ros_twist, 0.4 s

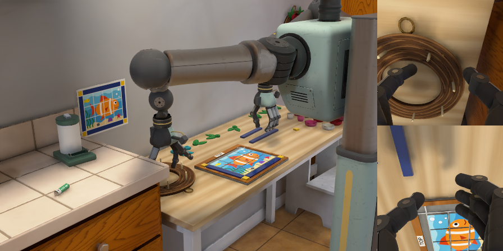R 438 -183 816, 0 1 -100, -99 -12 0, 40, tips 0 -30 145, 23 28 147, 0 28 146, -23 28 146. L 379 385 821, 1 -2 -100, -12 99 -2, 60, tips 0 39 145, 23 -101 131, 0 -38 147, -23 -102 129. Base. Camera -686 1192 1410, 72 -62 -32, -66 -75 -3

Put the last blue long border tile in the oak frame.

right_twist: {linear: {x: 0.123, y: -0.255, z: 0.001}, angular: {x: 0.00, y: -0.01, z: -0.02}}
right_gripper: {position: 0.040}
right_thumb: {thumb_x: 0.000, thumb_y: 0.000, thumb_z: 0.000}
right_index: {index_x: 0.000, index_y: 0.000, index_z: 0.000}
right_middle: {middle_x: 0.000, middle_y: 0.000, middle_z: 0.000}
right_ring: {ring_x: 0.000, ring_y: 0.000, ring_z: 0.000}
left_twist: {linear: {x: 0.000, y: -0.001, z: 0.000}, angular: {x: 0.00, y: 0.00, z: 0.00}}
left_gripper: {position: 0.060}
left_thumb: {thumb_x: 0.000, thumb_y: 0.000, thumb_z: 0.000}
left_index: {index_x: 0.000, index_y: 0.000, index_z: 0.000}
left_middle: {middle_x: 0.000, middle_y: 0.000, middle_z: 0.000}
left_ring: {ring_x: 0.000, ring_y: 0.000, ring_z: 0.000}
cmd_vel: {linear: {x: 0.000, y: 0.000}, angular: {z: 0.000}}
